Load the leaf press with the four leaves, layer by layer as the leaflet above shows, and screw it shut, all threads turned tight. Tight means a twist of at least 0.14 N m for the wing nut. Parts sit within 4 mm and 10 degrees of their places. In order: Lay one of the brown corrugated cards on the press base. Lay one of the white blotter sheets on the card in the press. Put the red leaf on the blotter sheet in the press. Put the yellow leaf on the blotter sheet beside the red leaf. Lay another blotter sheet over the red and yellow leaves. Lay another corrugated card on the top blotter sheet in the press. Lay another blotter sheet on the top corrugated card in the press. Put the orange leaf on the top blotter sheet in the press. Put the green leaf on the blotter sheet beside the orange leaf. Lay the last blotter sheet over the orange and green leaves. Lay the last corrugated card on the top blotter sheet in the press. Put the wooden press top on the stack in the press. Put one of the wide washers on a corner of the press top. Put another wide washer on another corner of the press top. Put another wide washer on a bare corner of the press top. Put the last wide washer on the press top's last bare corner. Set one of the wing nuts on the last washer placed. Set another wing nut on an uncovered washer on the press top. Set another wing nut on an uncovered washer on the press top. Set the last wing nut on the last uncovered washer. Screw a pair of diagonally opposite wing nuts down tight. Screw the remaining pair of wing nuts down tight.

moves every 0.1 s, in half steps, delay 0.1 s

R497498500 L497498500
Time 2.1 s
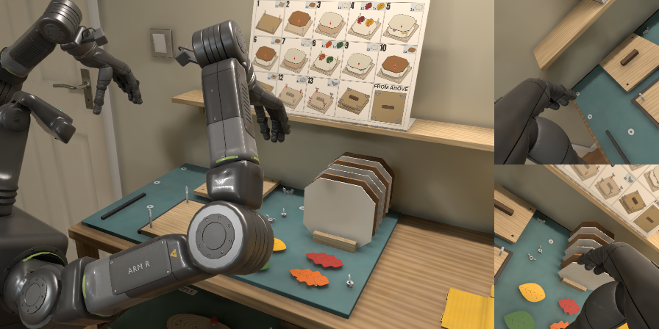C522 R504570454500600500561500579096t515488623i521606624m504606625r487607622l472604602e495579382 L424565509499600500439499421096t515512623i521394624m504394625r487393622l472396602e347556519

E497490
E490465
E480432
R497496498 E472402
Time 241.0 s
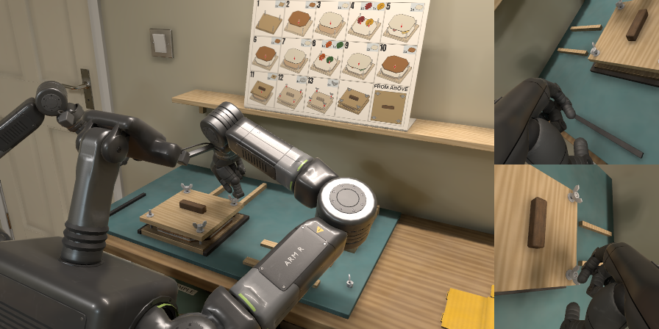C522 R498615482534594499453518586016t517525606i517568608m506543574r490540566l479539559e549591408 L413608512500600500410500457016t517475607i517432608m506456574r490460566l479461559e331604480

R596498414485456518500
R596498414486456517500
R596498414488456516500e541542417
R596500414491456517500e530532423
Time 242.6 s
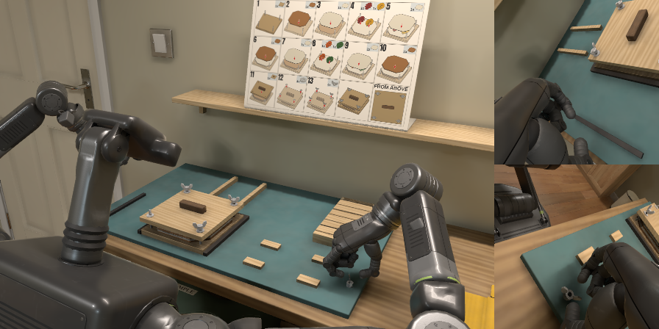C522 R552634433500600501400500503016t517525606i517568608m506543574r490540566l479539559e565617368 L413608512500600500410500457016t517475607i517432608m506456574r490460566l479461559e331604480

hold
hold
R497498499
R496498500
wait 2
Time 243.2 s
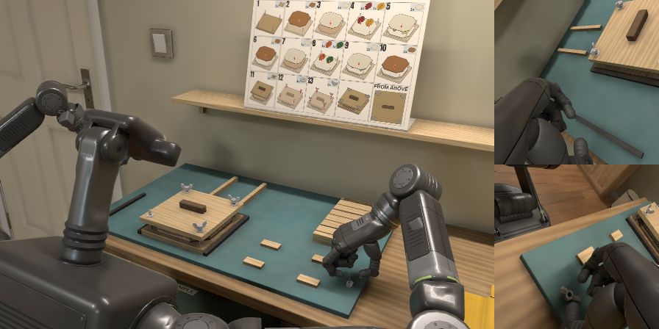C522 R552634433500600500400500504016t517525606i517568608m506543574r490540566l479539559e565617368 L413608512500600500410500457016t517475607i517432608m506456574r490460566l479461559e331604480

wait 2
R496498497500502500500
R496498497500504500500
R499498498500506500500
R499498498
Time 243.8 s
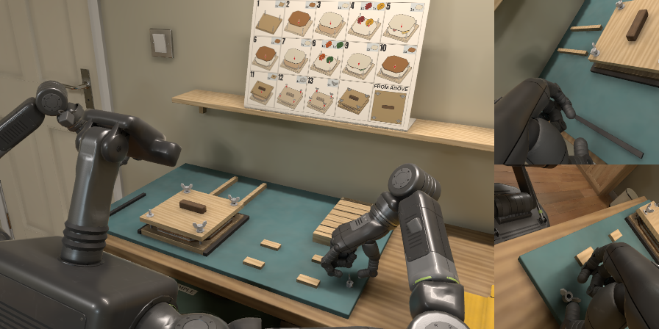C522 R551634433500600500400500506016t517525606i517568608m506543574r490540566l479539559e565617367 L413608512500600500410500457016t517475607i517432608m506456574r490460566l479461559e331604480

hold
hold
hold
R501496497500508500500
R501496497500518500500
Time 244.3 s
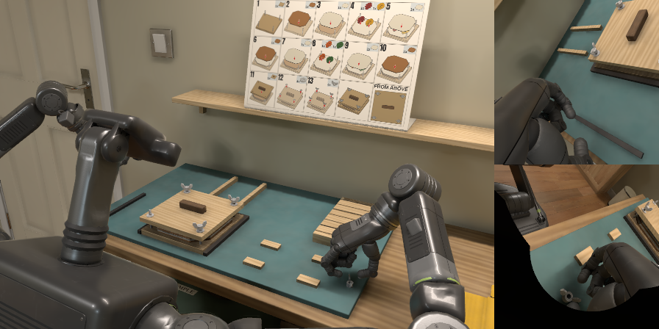C522 R551634433500600500400500507016t517525606i517568608m506543574r490540566l479539559e565617366 L413608512500600500410500457016t517475607i517432608m506456574r491460566l479461559e331604480

R503498498500534500500
R505498497500546500500
R507496496501552502500
R506496494503550501500
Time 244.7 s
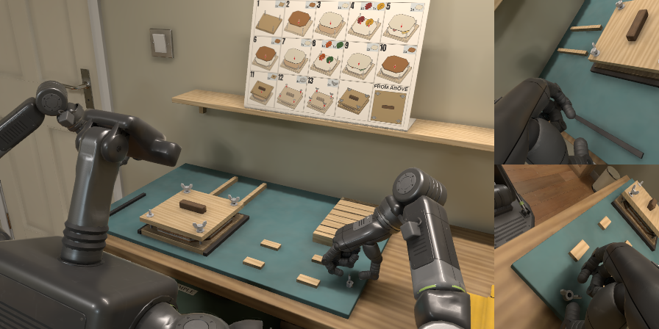C522 R552634433500600500406500533016t517525606i517568608m506543574r490540566l479539559e565617359 L413608512500600500410500457016t517475607i517432608m506456574r490460566l479461559e331604480

R504498495502540499500
R503498498500526500500
R500498500500512500500
R499498498500504500500
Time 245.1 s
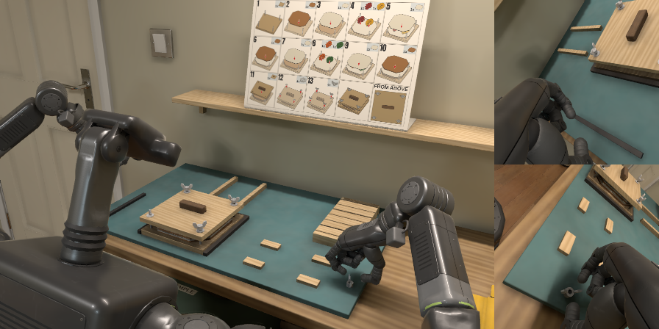C522 R553634433500600500417500556016t517525606i517568608m506543574r490540566l479539559e564617353 L413608512500600500410500457016t517475607i517432608m506456574r490460566l479461559e331604480

hold
hold
R497498499500492500500
R497498499500480500500
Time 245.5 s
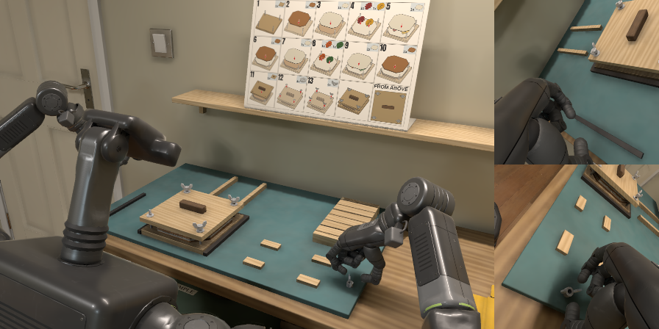C522 R553634432500600500417500556016t517525606i517568608m506543574r490540566l479539559e564617353 L413608512500600500410500457016t517475607i517432608m506456574r490460566l479461559e331604480

R496498500500464500500e504496536
R494498501500454500500
R492496502500448500500
R492498502500448500500
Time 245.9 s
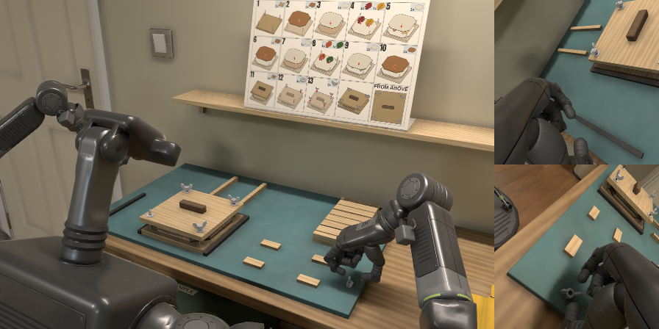C522 R553634433500600500405500532016t517525606i517568608m506543574r490540566l479539559e565617361 L413608512500600500410500457016t517475607i517432608m506456574r490460566l479461559e331604480

R494498501500458500500
R496498500500472500500
hold
hold
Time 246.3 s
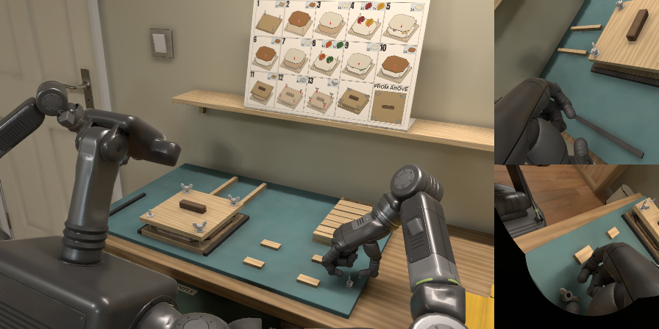C522 R552634433499600500400499506016t517525606i517568608m506543574r490540566l479539559e565617368 L413608512500600500410500457016t517475607i517432608m506456574r490460566l479461559e331604480

hold
R499502498
R501508497
R500516496
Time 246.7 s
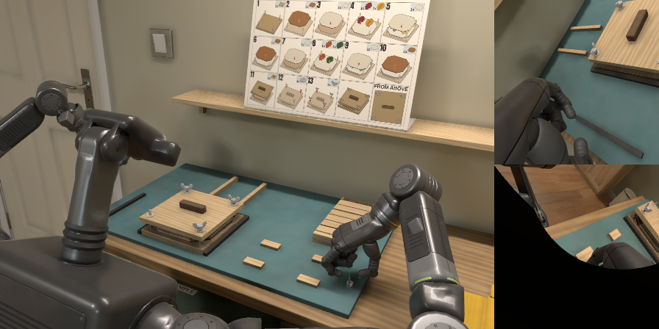C522 R552635433499600500400499506016t517525606i517568608m506543574r490540566l479539559e565618367 L413608512500600500410500457016t517475607i517432608m506456574r490460566l479461559e331604480

R498518497
R499518498
R499514498502498499500
R499508498
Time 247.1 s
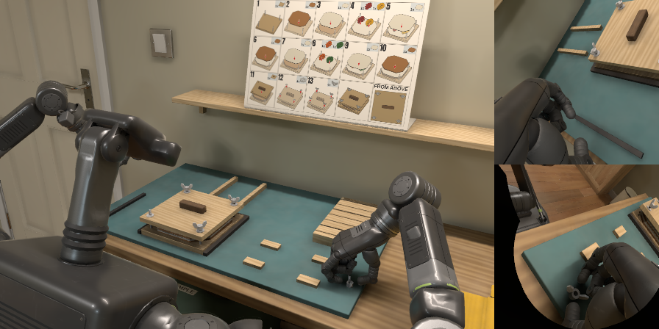C522 R552639433500600500400500505016t517525606i517568608m506543574r490540566l479539559e565619366 L413608512500600500410500457016t517475607i517432608m506456574r490460566l479461559e331604480

R499504498
hold
hold
Rt500503500i500498500 L485498502
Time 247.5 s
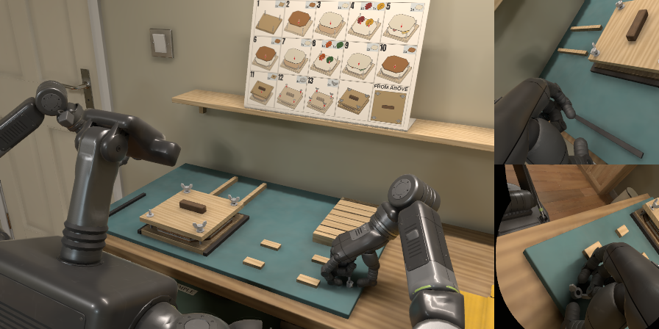C522 R552639433500600501400500505015t517525606i517568607m506543574r490540566l479539559e565619366 L413608512500600500410500457016t517475607i517432608m506456574r490460566l479461559e331604480

Rt500505500i500495500 L465498503
L436498509
Ri500496501 L411498513
Rt500502500i500496501 L400496515
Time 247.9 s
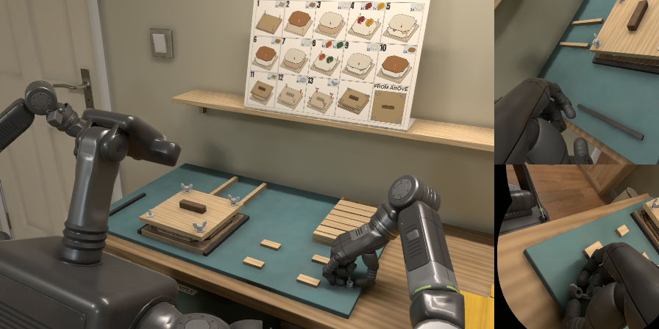C522 R552639433500600501400500505009t517530606i518564607m506543574r490540566l479539559e565619366 L401609514500600500410500457016t517475607i517432608m506456574r490460566l479461559e325607475

Ri500496500 L403498515
Rt500502500i500495500 L425498510
Rt500503500i500495500 L451498507
Rt500504500i500495500 L476496502
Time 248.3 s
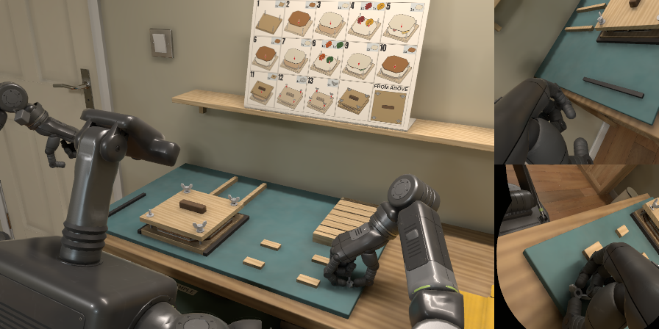C522 R551639433500600501400500505004t517532606i518559608m506543574r490540566l479539559e565619366 L385609517500600500410500457016t517475607i517432608m506456574r490460566l479461559e320611468

Rt500499500i500499500
Rt501501498i501498498m500500499r500500499l500500499
Rt501504498i501497498m500500497r500500497l500500497
R501498497l501500497
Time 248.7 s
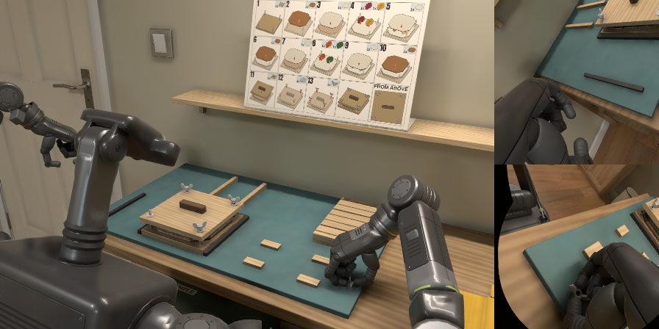C522 R552639433500600500400500505002t518533606i519557607m506543573r490540565l479539558e565619366 L384609517500600500410500457016t517475607i517432608m506456574r490460566l479461559e320611468

R499494498i500496499m500500497r500500497
R499488498m500500497r500500497l501501498
R497480499500502500500t500504498i501495498m500500497l501500498
R492470502500506500500m500500497r500500497l500500498e500484504
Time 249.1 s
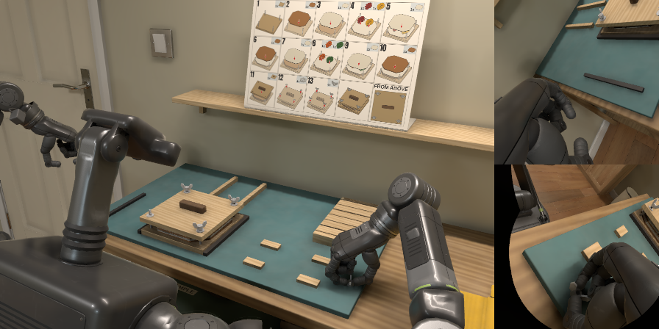C522 R551637433500600500400500506001t518534606i519557608m506543569r490540561l479540555e565619366 L384608517500600500410500457016t517475607i517432608m506456574r490460566l479461559e320611468

R479460507500514500500
R459446516500528500500m500500497r500501497l500500498
R439438525500540500500
R421438535500550500500m500500497r500501498l500501498
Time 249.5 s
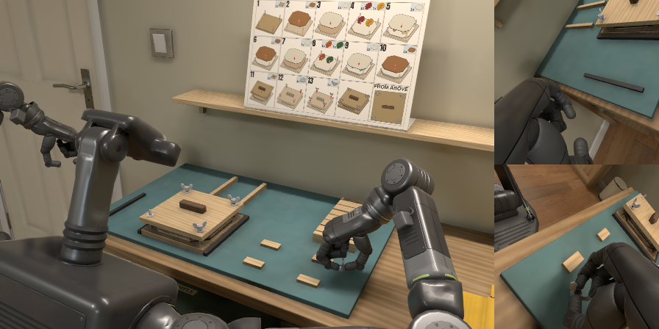C522 R544627437500600500403500524001t518534606i519557608m506543565r490541558l479539553e565615367 L384608517500600500410500457016t517475607i517432608m506456574r490460566l479461559e320611468

R411446538500554500500
R404464542500556500500e498478517
R397480546501556502500t500504499m500502499r499501499l500501499e497476520
R395490545501556502500
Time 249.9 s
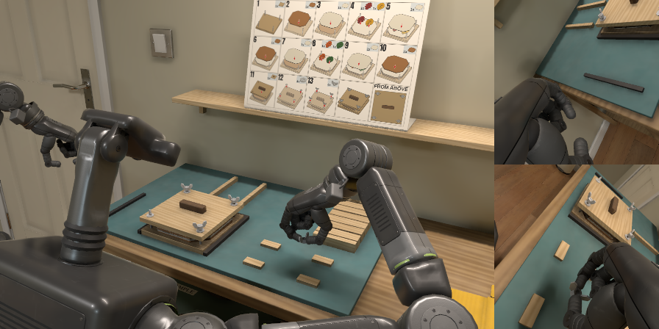C522 R524619446501600499419501559001t518534606i519557608m506544563r490542557l478541551e565610371 L384608517500600500410500457016t517475607i517432608m506456574r490460566l479461559e320611468

R393494546501558502500
R394494548503558501500
R392494549503558501500
R391494547500558500500e467440588
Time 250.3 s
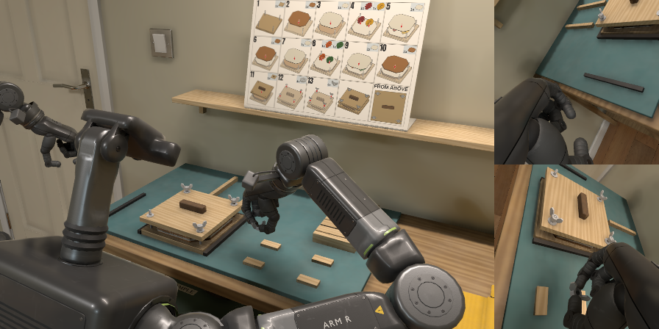C522 R502618456500600500450500586002t518534606i519557608m506545563r490542556l478541551e562603383 L384608517500600500410500457016t517475607i517432608m506456574r490460566l479461559e320611468

R390494548500558500500e453426595
R391494547503558501500
R390494548503560501500
R390492548501560502500
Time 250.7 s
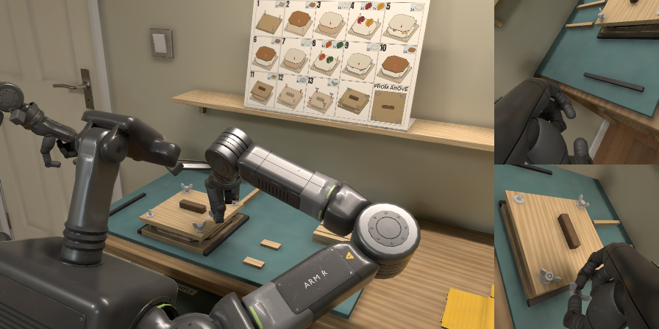C522 R479618467501600500489500599002t518534606i519557608m506545563r490542556l478541551e549587405 L384609517500600500410500457016t517475607i517432608m506456574r490460566l479461559e320611469

R391494547501558502500
R391494547501558502500e366436589
R393494546503558501500e356442574
R403494541502552499500
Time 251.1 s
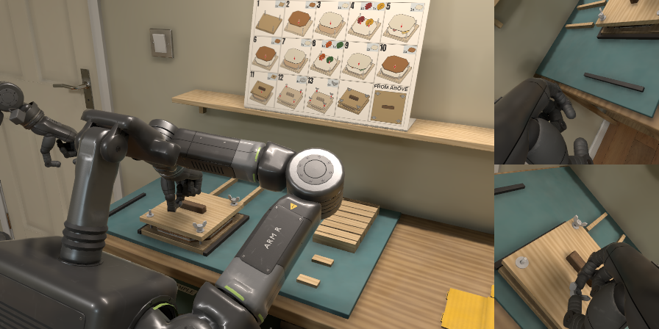C522 R456616478500600500531500595002t518534606i519557608m506545563r490542556l478541551e522573423 L384608517500600500410500457016t517475607i517432608m506456574r490460566l479461559e320611468

R422500533500542500500e382472539
R452502520501526502500e419476516
R477504508503514501500e456484504
R494504501e484492500
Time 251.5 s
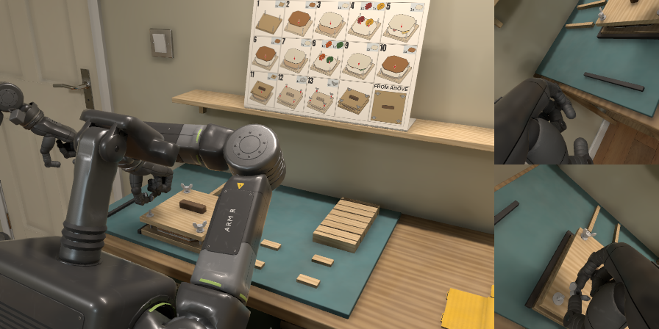C522 R444617483501600500551500586002t518534606i519557608m506545563r490542556l478541551e504568428 L384609517500600500410500457016t517475607i517432608m506456574r490460566l479461559e320611469

hold
hold
hold
hold
R500498496
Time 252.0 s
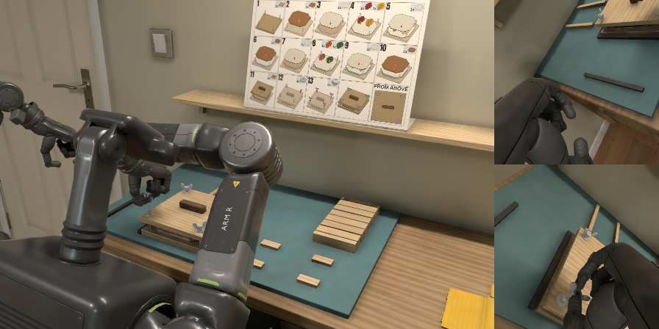C522 R444618483500600500551500586002t518534606i519557608m506545563r490542556l478541551e504567428 L384609517500600500410500457016t517475607i517432608m506456574r490460566l479461559e320611468

R500498496500496500500
R501500497503480489500
R503504496506466483500
R503506496506472485500
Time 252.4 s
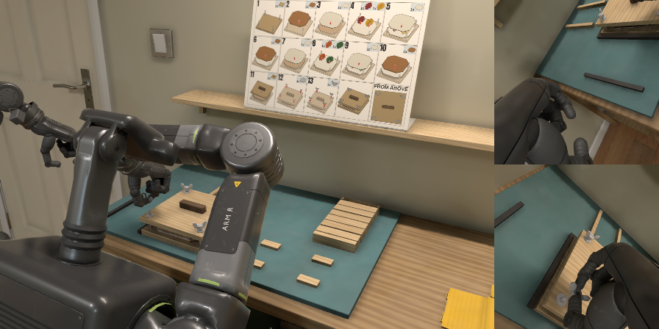C522 R444619483507600503540495592002t518534606i519557608m506545563r490542556l478541551e505567428 L384609517500600500410500457016t517475607i517432608m506456574r490460566l479461559e320611468

R503506496
R501508497
R501510497
R501512497
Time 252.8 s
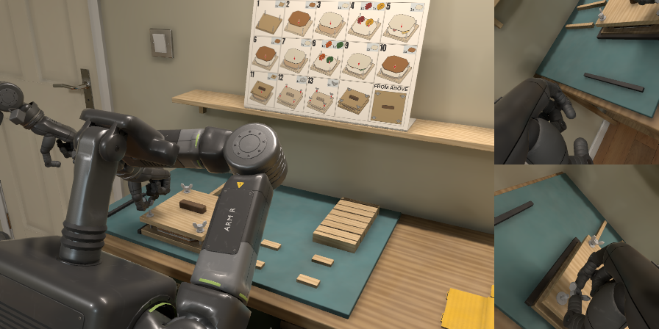C522 R444621483509599504534493594002t518534606i519557608m506545563r490542556l478541551e505568428 L384609517500600500410500457016t517475607i517432608m506456574r490460566l479461559e320611468

R501510497
R501510497
R501508497
R501508497
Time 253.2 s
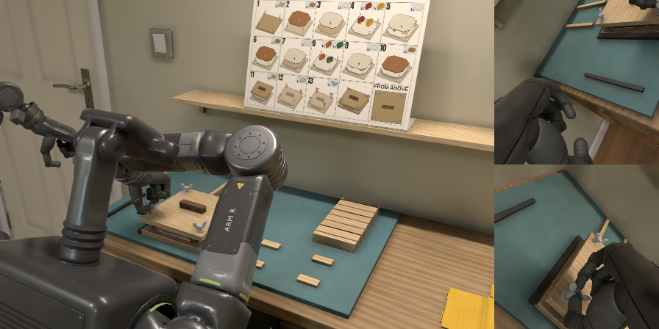C522 R444623483509600504534493594002t518534606i519557608m506545563r490542556l478541551e506569429 L384609517500600500410500457016t517475607i517432608m506456574r490460566l479461559e320611468

R501506497
R501508497
R501506497
hold
